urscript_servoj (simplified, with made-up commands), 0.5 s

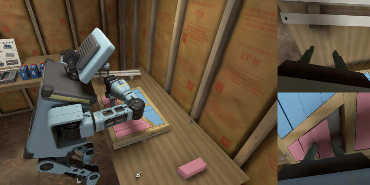R joints 113 -1 -87 106 87 -94 -73, 331 88 64, 0 0 -100, 1 -100 0, 49. L joints 110 91 -75 125 95 -96 -81, 356 442 110, 0 0 -100, 91 -42 0, 63. Torso joints 403. Base. Camera 133 -809 843, 34 73 -59, 92 -40 4
right: servoj([1.9648, -0.0233, -1.5172, 1.8587, 1.5117, -1.6408, -1.2726])
right: rq_move(143)
left: servoj([1.9170, 1.5968, -1.3056, 2.1793, 1.6496, -1.6837, -1.4117])
left: rq_move(110)
set_torso([0.403])
set_base([0.000, 0.000, 0.0000])

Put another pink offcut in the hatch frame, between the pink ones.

right: servoj([1.9601, -0.0299, -1.5237, 1.8516, 1.5046, -1.6363, -1.2729])
right: rq_move(108)
